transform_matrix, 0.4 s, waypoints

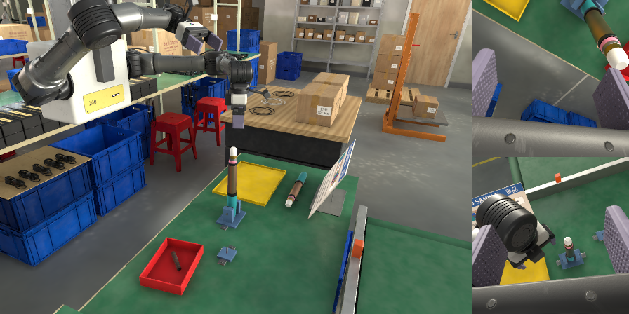R 518 37 1361, 89 -17 -42, -19 -98 0, 94. L 605 102 1104, 0 0 -100, 39 -92 0, 94. Base. Camera 1030 -935 1496, -34 83 -44, 92 40 3
right matrix: 0.415 -0.185 0.891 0.518 -0.078 -0.983 -0.168 0.037 0.907 0.001 -0.422 1.361; gripper: 0.094
left matrix: 0.923 0.386 0.003 0.605 0.386 -0.923 0.001 0.102 0.003 0.001 -1.000 1.104; gripper: 0.094
base: 0.000 0.000 0.000

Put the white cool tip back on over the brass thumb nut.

done
